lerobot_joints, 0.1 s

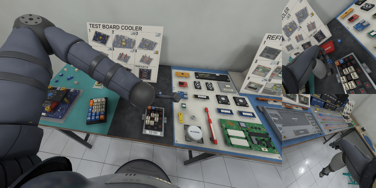R joints 89 146 -77 110 -99 67 -156, 109 -700 1007, 0 0 -100, 53 -85 0, 96, tips 15 -12 123, 21 106 124, 4 106 125, -13 107 122, -28 104 102. L joints 105 20 -110 131 58 -87 119, 411 32 907, 0 1 -100, -100 -8 0, 5, tips 18 -32 106, 18 -60 108, 6 -44 65, -10 -41 58, -22 -41 52. Torso joints 631. Base. Camera 125 11 1336, 61 10 -78, 16 -99 0
{"right_j1.pos": 88.7, "right_j2.pos": 146.2, "right_j3.pos": -77.3, "right_j4.pos": 109.7, "right_j5.pos": -99.3, "right_j6.pos": 66.6, "right_j7.pos": -156.2, "right_grip.pos": 100, "right_thumb_x.pos": 15.0, "right_thumb_y.pos": -12.0, "right_thumb_z.pos": 123.1, "right_index_x.pos": 21.1, "right_index_y.pos": 105.7, "right_index_z.pos": 124.2, "right_middle_x.pos": 4.0, "right_middle_y.pos": 106.3, "right_middle_z.pos": 125.3, "right_ring_x.pos": -12.5, "right_ring_y.pos": 106.7, "right_ring_z.pos": 121.6, "right_little_x.pos": -28.2, "right_little_y.pos": 104.4, "right_little_z.pos": 102.2, "left_j1.pos": 105.0, "left_j2.pos": 20.3, "left_j3.pos": -109.5, "left_j4.pos": 131.1, "left_j5.pos": 57.9, "left_j6.pos": -87.3, "left_j7.pos": 119.5, "left_grip.pos": 5, "left_thumb_x.pos": 17.8, "left_thumb_y.pos": -32.5, "left_thumb_z.pos": 106.2, "left_index_x.pos": 18.4, "left_index_y.pos": -60.4, "left_index_z.pos": 107.7, "left_middle_x.pos": 6.3, "left_middle_y.pos": -44.2, "left_middle_z.pos": 64.7, "left_ring_x.pos": -10.4, "left_ring_y.pos": -41.4, "left_ring_z.pos": 57.7, "left_little_x.pos": -21.7, "left_little_y.pos": -41.1, "left_little_z.pos": 52.1, "t1.pos": 631.0, "forward.pos": 0.0, "left.pos": 0.0, "turn_left.pos": 0.0}

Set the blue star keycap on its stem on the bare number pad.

{"right_j1.pos": 88.6, "right_j2.pos": 146.3, "right_j3.pos": -77.2, "right_j4.pos": 109.8, "right_j5.pos": -99.2, "right_j6.pos": 66.7, "right_j7.pos": -156.2, "right_grip.pos": 100, "right_thumb_x.pos": 14.9, "right_thumb_y.pos": -12.0, "right_thumb_z.pos": 123.1, "right_index_x.pos": 21.1, "right_index_y.pos": 105.6, "right_index_z.pos": 124.3, "right_middle_x.pos": 3.9, "right_middle_y.pos": 106.3, "right_middle_z.pos": 125.3, "right_ring_x.pos": -12.6, "right_ring_y.pos": 106.7, "right_ring_z.pos": 121.6, "right_little_x.pos": -28.2, "right_little_y.pos": 104.3, "right_little_z.pos": 102.2, "left_j1.pos": 103.0, "left_j2.pos": 13.5, "left_j3.pos": -108.7, "left_j4.pos": 128.9, "left_j5.pos": 57.4, "left_j6.pos": -87.6, "left_j7.pos": 121.6, "left_grip.pos": 0, "left_thumb_x.pos": 18.2, "left_thumb_y.pos": -35.1, "left_thumb_z.pos": 104.2, "left_index_x.pos": 19.1, "left_index_y.pos": -56.1, "left_index_z.pos": 105.7, "left_middle_x.pos": 6.3, "left_middle_y.pos": -44.2, "left_middle_z.pos": 64.6, "left_ring_x.pos": -10.6, "left_ring_y.pos": -41.6, "left_ring_z.pos": 57.6, "left_little_x.pos": -21.0, "left_little_y.pos": -40.3, "left_little_z.pos": 52.6, "t1.pos": 631.3, "forward.pos": -0.1, "left.pos": 0.0, "turn_left.pos": 0.0}
